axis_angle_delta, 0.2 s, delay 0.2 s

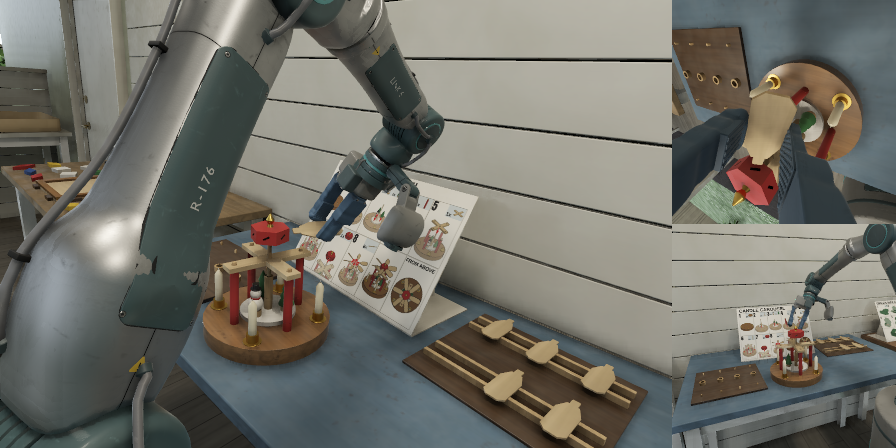R 550 95 192, -12 52 -84, -54 -75 -39, 34. Base. Camera -73 -248 442, 84 44 -31, 48 -87 7

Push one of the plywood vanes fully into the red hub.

position: -0.3 0.3 0.1; rotation: -0.25 0.77 0.59 0.6; gripper: 2.6
base: 0.0 0.0 0.0
